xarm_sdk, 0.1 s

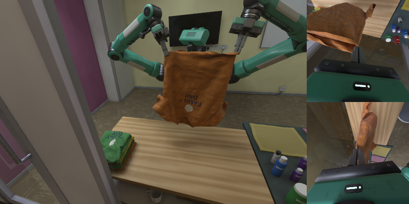R 479 -131 1327, 38 38 -84, -91 -1 -42, 4. L 479 171 1333, 41 -25 -88, 11 97 -22, 2. Base. Camera 1184 16 1458, -83 -28 -48, -28 96 -7
right.set_servo_cartesian([479.5, -131.1, 1326.6, -153.6, 20.1, -79.8])
right.set_gripper_position(30)
left.set_servo_cartesian([479.2, 171.3, 1332.8, -165.7, 24.9, 179.4])
left.set_gripper_position(16)
base.move(0.0, 0.0, 0.0)

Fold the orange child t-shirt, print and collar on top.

right.set_servo_cartesian([479.4, -130.1, 1326.6, -153.6, 20.2, -79.8])
right.set_gripper_position(29)
left.set_servo_cartesian([478.4, 170.8, 1333.0, -165.7, 25.0, 179.4])
left.set_gripper_position(0)
